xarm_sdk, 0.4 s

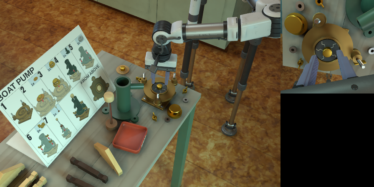R 651 -191 854, 0 1 -100, 16 -99 -1, 38. Camera 1557 1 1787, -65 -19 -74, -29 96 0
arm.set_servo_cartesian([651.3, -190.7, 854.2, -179.6, -0.3, 9.0])
arm.set_gripper_position(297)

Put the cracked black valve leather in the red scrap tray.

arm.set_servo_cartesian([651.2, -190.7, 829.2, -179.7, -0.3, 9.0])
